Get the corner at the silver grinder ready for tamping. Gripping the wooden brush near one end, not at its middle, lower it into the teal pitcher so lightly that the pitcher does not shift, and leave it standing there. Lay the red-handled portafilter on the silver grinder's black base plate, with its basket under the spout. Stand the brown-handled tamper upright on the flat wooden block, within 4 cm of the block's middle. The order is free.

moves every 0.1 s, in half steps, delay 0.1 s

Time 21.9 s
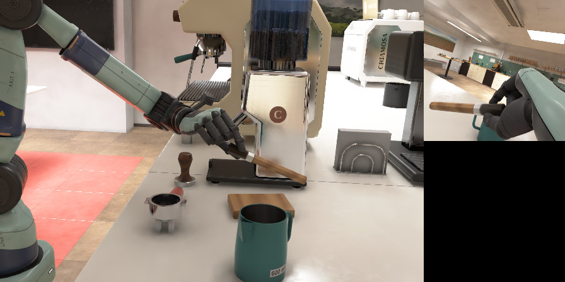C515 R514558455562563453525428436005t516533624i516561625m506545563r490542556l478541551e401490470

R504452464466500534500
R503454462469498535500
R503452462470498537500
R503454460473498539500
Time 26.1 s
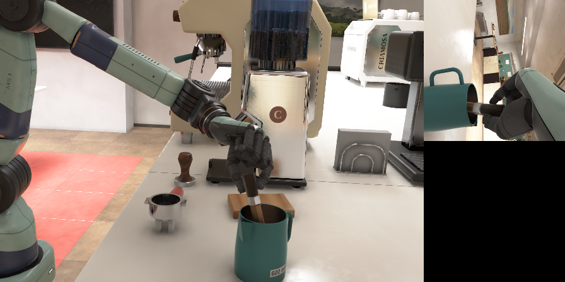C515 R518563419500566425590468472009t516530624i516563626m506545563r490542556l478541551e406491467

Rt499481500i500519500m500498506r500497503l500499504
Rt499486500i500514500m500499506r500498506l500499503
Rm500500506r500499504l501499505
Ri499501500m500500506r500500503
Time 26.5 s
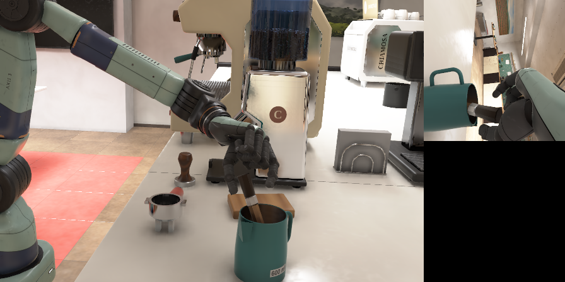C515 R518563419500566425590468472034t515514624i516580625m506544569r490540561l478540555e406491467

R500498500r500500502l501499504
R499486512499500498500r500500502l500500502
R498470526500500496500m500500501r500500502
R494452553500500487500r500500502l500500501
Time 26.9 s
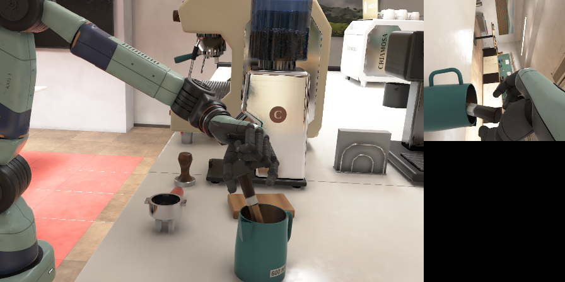C515 R517561421501566424590467472034t515513624i515581626m506544574r490540564l479539559e405491467

R488444570499502478500
R478458582500502466500
R465484580503502460500
R458508574506502456500
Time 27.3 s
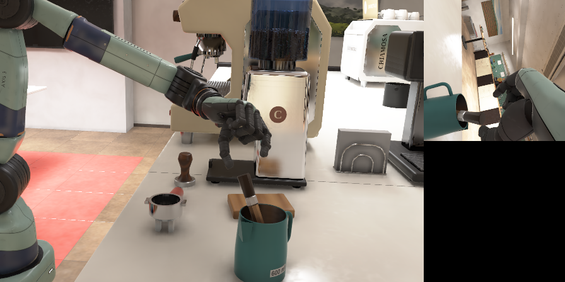C515 R514554434512565425583452471034t515513624i515581626m506544574r490540565l479539560e398490468

R456518571508502455500
R457522568510502454500
R457522568512502455500
R457522568515502456500
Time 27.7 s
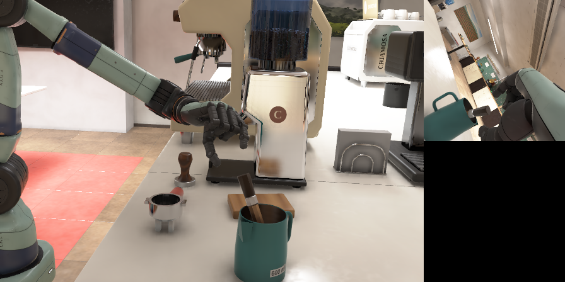C515 R508557445527564428568435468034t515513624i515581626m506544574r490540565l479539560e395489468

R457522568519502458500
R458522566520502460500
R458522566522502461500
R458522566525502462500
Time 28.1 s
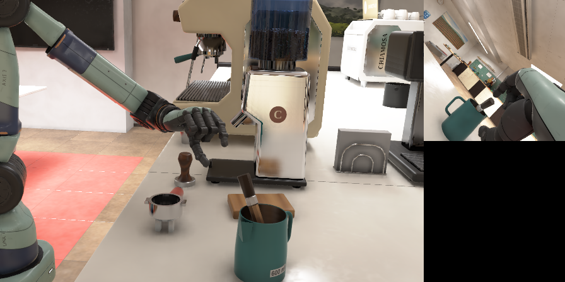C515 R500561458545562436547423458034t515513624i515581626m506544574r490540565l479539560e395489469

R458522566528500463500
R460522565529500464500
R460522565531500465500
R460522565533500469500
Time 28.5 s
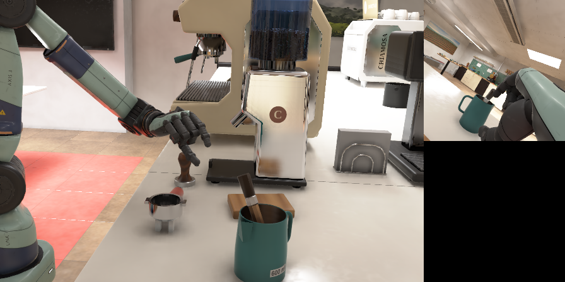C515 R493564470559561447530422444034t515513624i515581626m506544574r490540565l479539560e396490471

R459522563536500470500
R460522562537500471500
R460520562538500473500
R460520562540500477500
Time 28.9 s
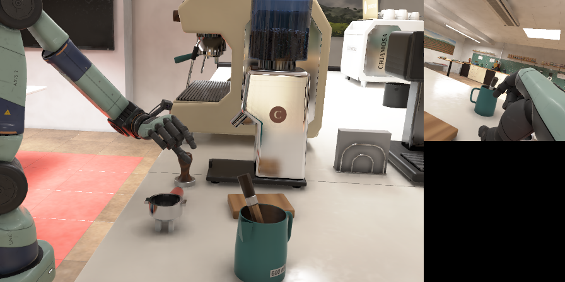C515 R486568481570559460516433428034t515513624i515581626m506544574r490540565l479539560e397490473

R461520564541500478500
R461520564542500480500
R462520561542498482500
R462520561544498485500
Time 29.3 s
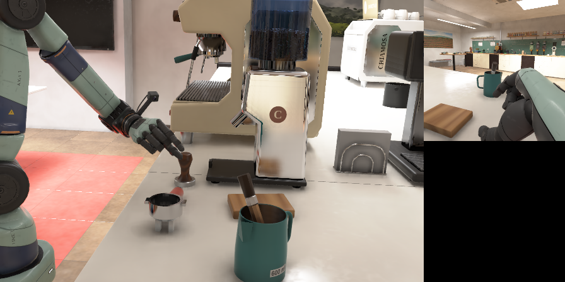C515 R480571492577558473510448415034t515513624i515581626m506544574r490540565l479539560e397490474

R462522561545498487500
R462520561544498490500
R462520561545498492500
R465518557543496495500
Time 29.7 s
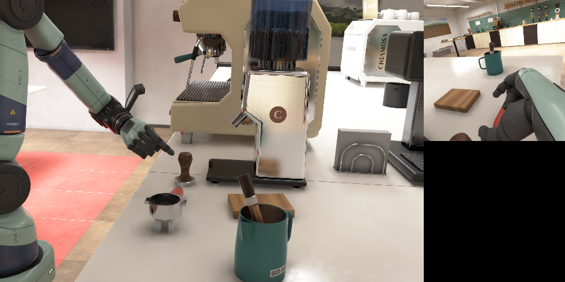C515 R474575503582557490508472404034t515513624i515581626m506544574r490540565l479539560e396490474

R467518554542496498500
R474514541534498500500
R480510531525498500500
R490506519514498501500
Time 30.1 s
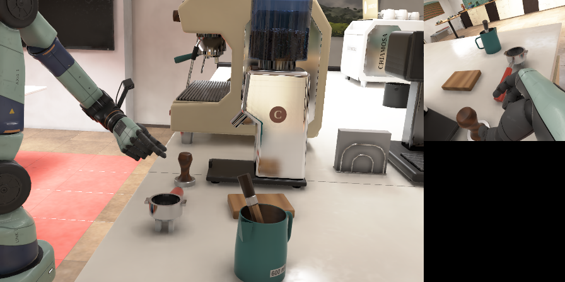C515 R468578513583556506509497400034t515513624i515581626m506544574r490540565l479539560e393489473

hold
R499502503503500501500
hold
hold
R512508501t500505500i500495500
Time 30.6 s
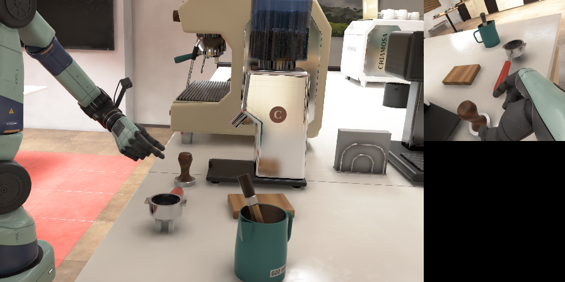C515 R467578514582556508509500400034t515513624i515581626m506544574r490540565l479539560e392489472

R523518501
R542534502t500505500i500495500
R554544503t500504500i500496500
R559548505t500501500
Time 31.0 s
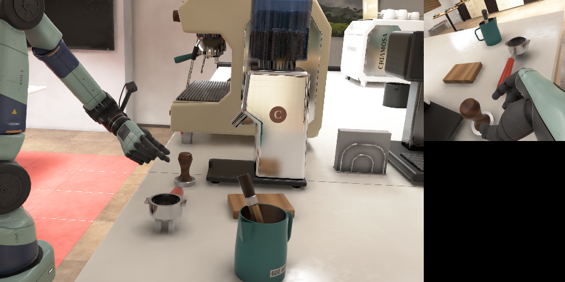C515 R472582514582556508509500400026t515518624i515575626m506544574r490540565l479539560e396490475

R556544504t500509499i501490498m500500499r500501499l500500498
R543532504t500502500i501496500m500500501r500500501l500500499
R532520501i500501500m500500501r500500501l501500500
R516510500l500500501
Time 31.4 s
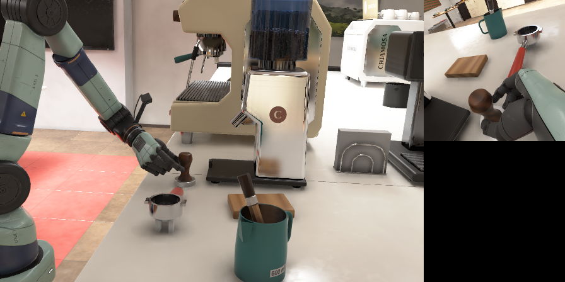C515 R482589515582556508509500400019t515522624i516570625m506544574r490540566l479539559e406493482

Rl500500501
hold
R500500500
hold
Rt500505500i500496500
hold
Rt500505500i500496500
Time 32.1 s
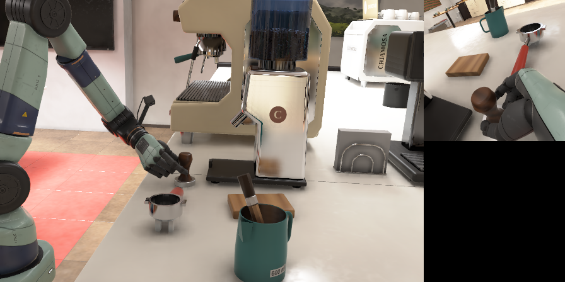C515 R483590515582556508509500400018t515524624i515571625m506544574r490540566l478539560e407493482

Rt500504500i500495500
Rt500504500
Rt500504500i500495500
Rt500504500i500495500
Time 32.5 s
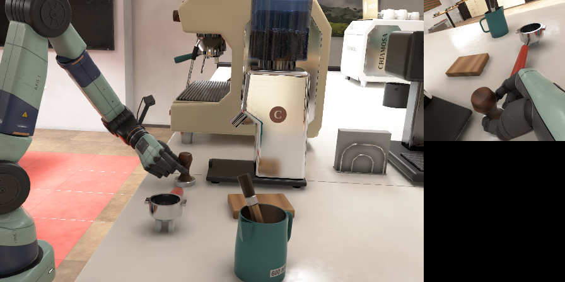C515 R483590515582556508509500400011t515529625i515565626m506544574r490540566l478539560e407493482

Rt500505499i500495499
Rt501517494i502483494m500500497r500500498l501500498
Rt503528489i505473488r500500497
R500496500t503531487i506470486m500500497r500500497l501500497
R502478499t503531487i506470486m500500497r500500497
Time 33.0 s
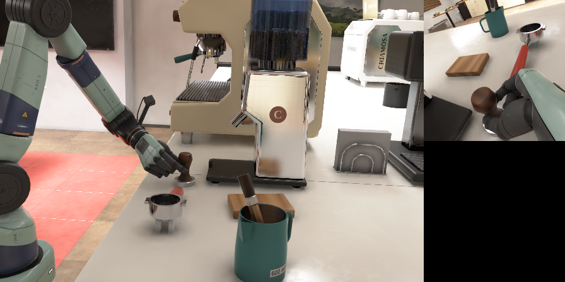C515 R483590515582556508509500400007t515531624i515563625m507544572r490540564l479539558e407493482

R507458496m500500497r500500497l501500497
R528440476499504498500m500500497r500500497
R552434454497508499500m500500497r500500497l500500498
R579442431498510501500t506531486m500500497r500500497l500500498
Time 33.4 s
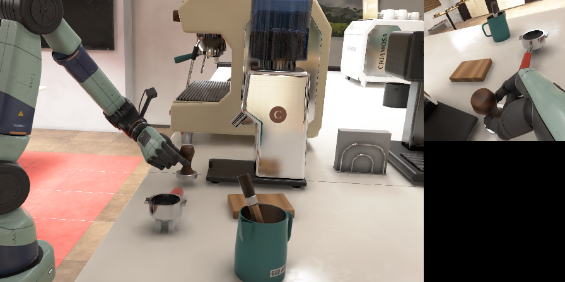C515 R487582512583556506508500400007t513531624i515563625m507544568r491540560l479539554e403492478

R594456421500512500500
R601474412500512500500t506531487m500500497r500501498l500501498
R602484411499514498500
R602494411499512498500
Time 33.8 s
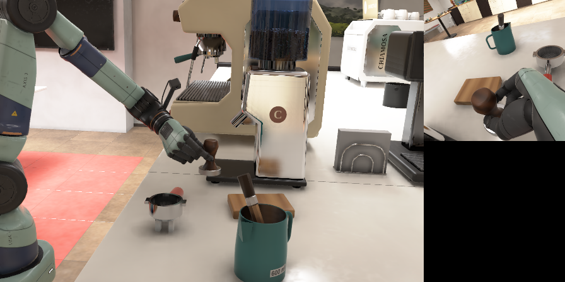C515 R504576497583556500500499400007t514531624i515563625m507544564r491540558l479540552e404491475

R602502411500512500500m500501498r499501499l500501499
R599510413502512499500
R591514420500512500500
R573514436499510498500t506531487r500502499l500501499
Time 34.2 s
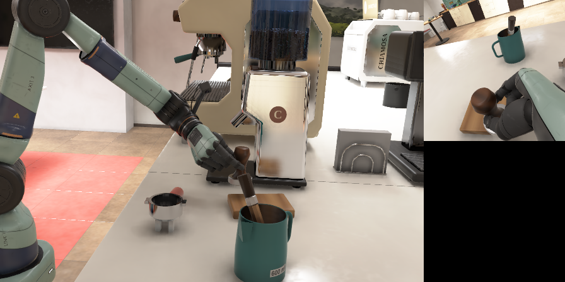C515 R520577484582556495494500400008t514531624i515563625m507545563r490541557l478541551e411493475

R551510455
R528506476
hold
hold
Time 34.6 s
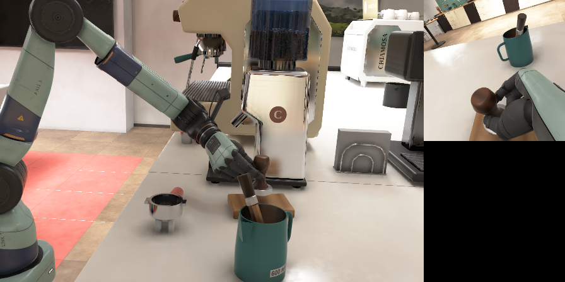C515 R529579476582556492490499400008t514531624i515563625m507545563r490543556l478542551e418496476

hold
R500512500506500499500
R502526499511500499500
R501534497
R500530500506500499500
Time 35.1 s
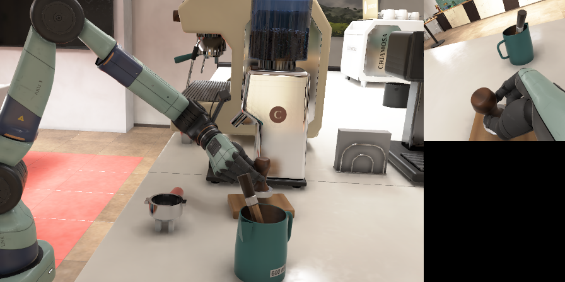C515 R529581476583556494490503401008t514531624i515563625m507545563r490543556l478542551e420496476

R500518500
hold
hold
hold
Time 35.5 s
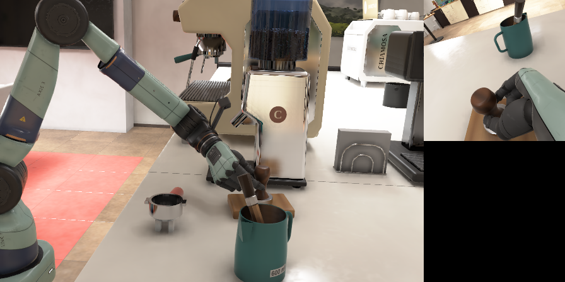C515 R529584476583555494490505401008t515531624i515563625m507545563r490543556l478542551e421497476

R500502500t503516495i503484495
Rt499500500i500499500
R500504500t500498500i500502500
Rt500496500i500504500
Rt500489500i500510500m500500502r500499502l500499501
Rt501483500i500518500m500499506r500497503l501498505
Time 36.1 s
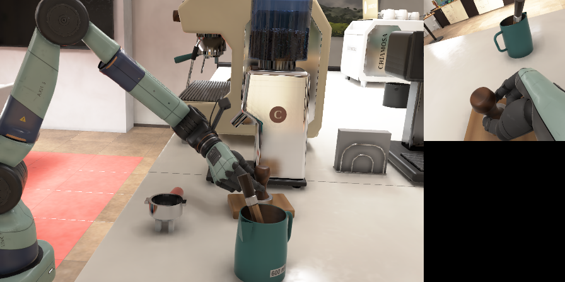C515 R529585476583556494490505401016t514525624i515568625m507545563r490543556l478542551e421497476

Rt501487500i500512500r500498506l500499504
Rm499500506r500499504l501498504
Rt500499500m499500506l500499504
R494496501m500499505r500500502l501499504
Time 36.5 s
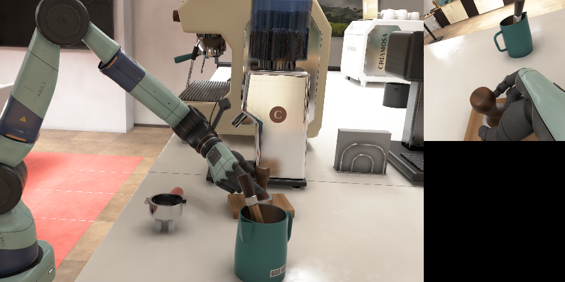C515 R529585476583556495490505401034t515513624i515581625m506544570r490540561l479539556e421497476

R479486502500502500500m500499503r500500502l500500503
R454474502500504500500r500500502
R422464498500508500500r500500502
R395462490497514499500r500500502
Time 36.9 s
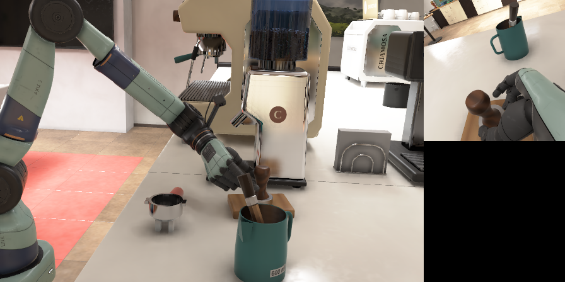C515 R522581476583555493488505401034t515513624i515581625m506543574r490540564l478539559e415495475

R378470479497522499500r500500502
R371482471496528497500
R368488466496532497500
R367492462495532498500
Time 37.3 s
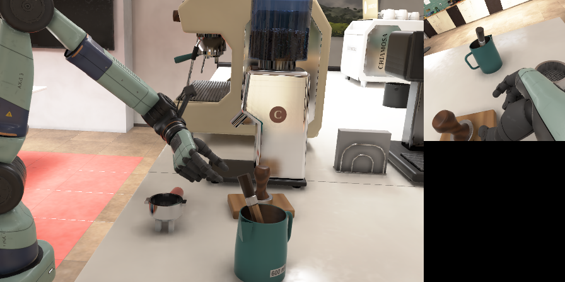C515 R503577472582554482477504403034t515513624i515581625m506543574r490540566l478539559e404491472

R367492462495532498500
R368492461495532498500
R374492463495532498500
R387492467496530500500
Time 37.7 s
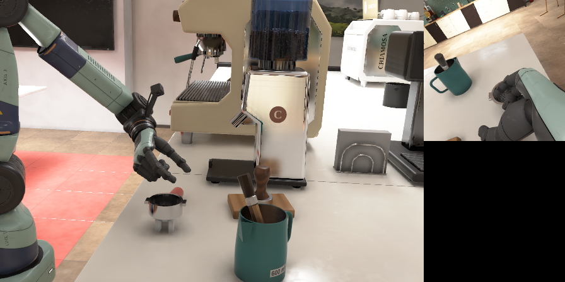C515 R477575464577552464457501410034t515513624i515581625m506543574r490540566l478539559e389489467

R412494475496524502500
R439496483498518501500
R468498490
hold
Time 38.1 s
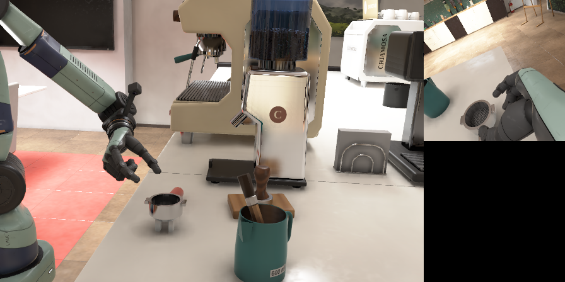C515 R464574460573552454447500415034t515513624i515581625m506543574r490540566l478539559e383489465

R497500499
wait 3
Rt500496501i501505501m500500507
Rt500488501i503514501m499506526
Rt500480500i505518500m499531545
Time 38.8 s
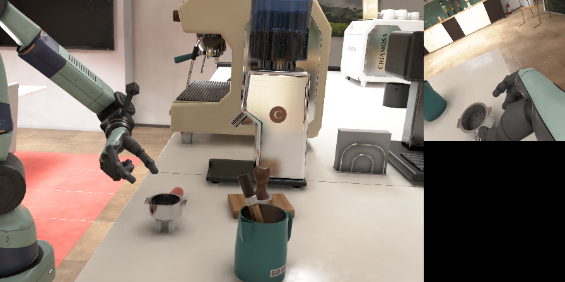C515 R464574460572552454446500416037t515511625i516584626m506543579r490540566l478539559e383489465

Rt500480498i506516499m500556542
Ri505511498m501550523
Rt500494498i503506498m501534504
Rm501514499
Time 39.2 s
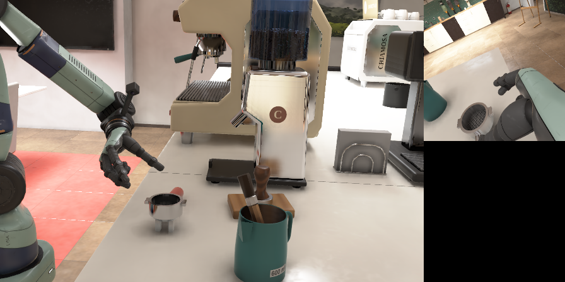C515 R464574460572552454446500416096t515489623i523604625m506600626r490540566l478539559e383489465

hold
hold
R510510493t500508501i500492501m500495500
R519522485
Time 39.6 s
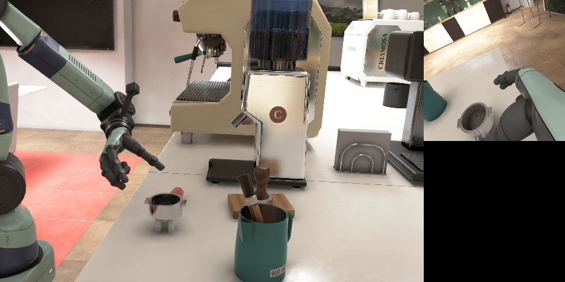C515 R464574460572552454446500416096t515488623i523605624m506606625r490540566l478539559e383489465

R536540474t500507501m500495500
R545550469t500504501m500499500
R548554467t500501500m500497500
R541548471m500497500
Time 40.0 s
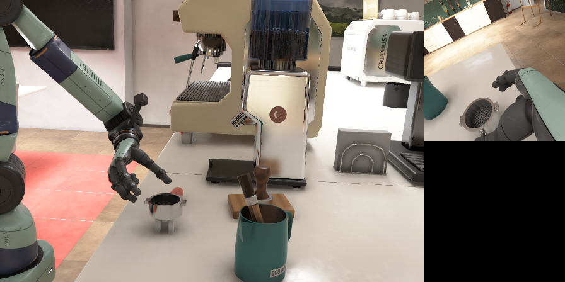C515 R471583454572552454446500416086t515497624i523597625m506600625r490540566l478539559e393489469

R532536479
R524526485t500499500
hold
R507506496
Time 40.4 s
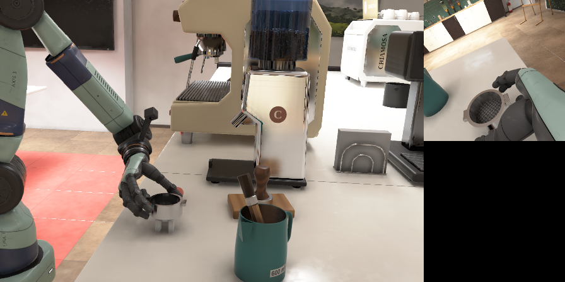C515 R476588451572552454446500416086t515496624i523597625m506598625r490540566l478539559e400490471

hold
hold
hold
Rt500506500i500494500m500495500
hold
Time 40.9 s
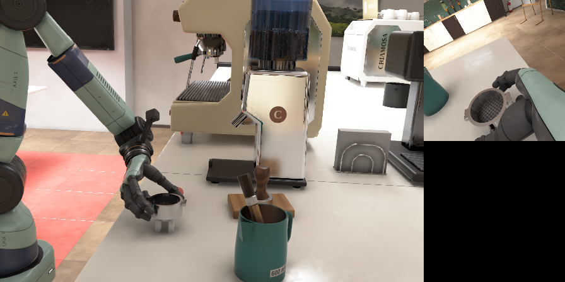C515 R476588451572552454446500416084t515497624i523596625m506597625r490540566l478539559e401490471

Rt500506500i500494500m500495500
Rt500506500i500494500m500495500
Rt500506500i500494500m500495500
Rt500506500i500494500m500495500
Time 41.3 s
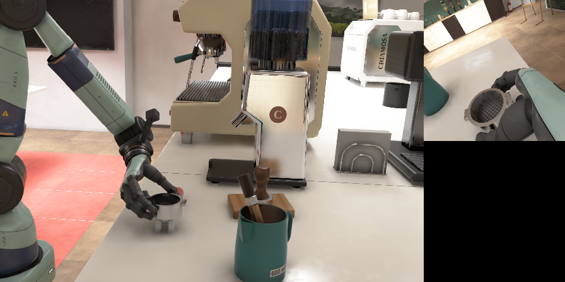C515 R476588451572552454446500416070t515505624i523589625m506590625r490540566l478539559e401490471

Rt500505500i500499500m500495500
Rt499500500m500495500
Rt500501500i500498500m500499500
Rt500513499i500492500m500495499r500500499l501500499
Rt501527497i499485500m500489498r500500497l501500497
Rt502535494i499481499m500484497
R500498500r500500497l501500497
